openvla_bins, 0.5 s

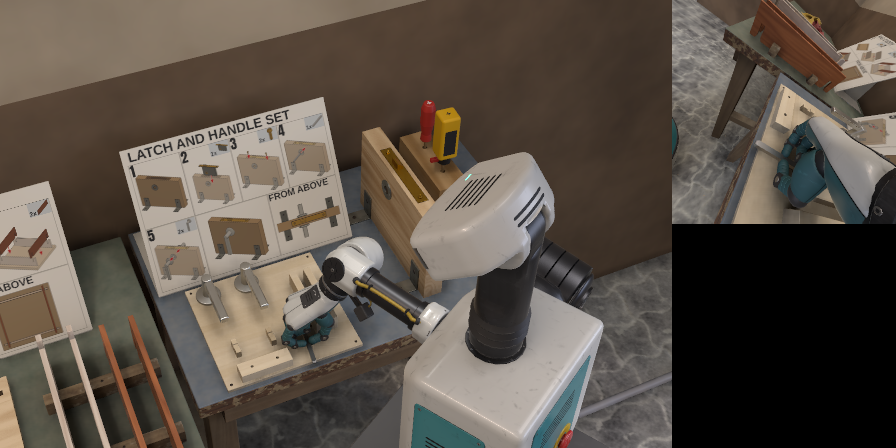R -56 229 1892, 0 71 71, -97 18 -18, 0, tips 18 35 105, 19 55 107, 7 44 64, -10 41 57, -22 41 52. Base. Camera 1498, 0 -71 -71

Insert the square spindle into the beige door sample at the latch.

128 116 116 128 128 128 0 128 128 128 128 128 128 128 129 127 127 129 127 128 128 128 128 128 128
